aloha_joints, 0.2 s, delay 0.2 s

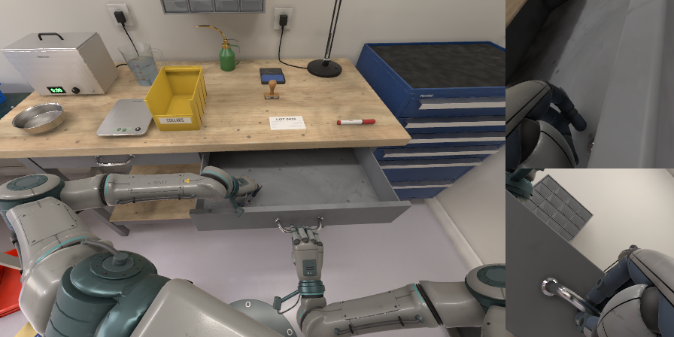R joints 78 27 35 126 -102 125 -100, 386 19 45, 80 41 -44, 39 21 90, 0, tips 17 47 120, 21 57 122, 6 52 122, -13 55 120, -27 61 108. L joints 39 82 118 134 -121 -57 59, 436 197 11, 0 1 -100, -94 35 1, 19, tips 17 -21 105, 17 -74 105, 6 -36 87, -9 -31 78, -19 -33 70. Torso joints 722. Camera 121 33 625, 57 27 -77, 42 -91 0
[0.677, 1.428, 2.053, 2.343, -2.117, -1.001, 1.036, 0.20, 0.017, -0.021, 0.105, 0.017, -0.074, 0.105, 0.006, -0.036, 0.087, -0.009, -0.031, 0.078, -0.019, -0.033, 0.070, 1.369, 0.469, 0.618, 2.206, -1.788, 2.189, -1.752, 0.00, 0.017, 0.047, 0.120, 0.021, 0.057, 0.122, 0.006, 0.052, 0.122, -0.013, 0.055, 0.120, -0.027, 0.061, 0.108, 0.722]

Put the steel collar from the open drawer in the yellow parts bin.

[0.656, 1.404, 2.018, 2.312, -2.192, -0.970, 1.049, 0.20, 0.017, -0.021, 0.105, 0.017, -0.074, 0.105, 0.006, -0.036, 0.088, -0.008, -0.031, 0.078, -0.018, -0.033, 0.071, 1.359, 0.473, 0.619, 2.210, -1.802, 2.196, -1.761, 0.00, 0.022, 0.080, 0.095, 0.020, 0.035, 0.112, 0.005, 0.043, 0.117, -0.012, 0.049, 0.118, -0.027, 0.060, 0.107, 0.722]
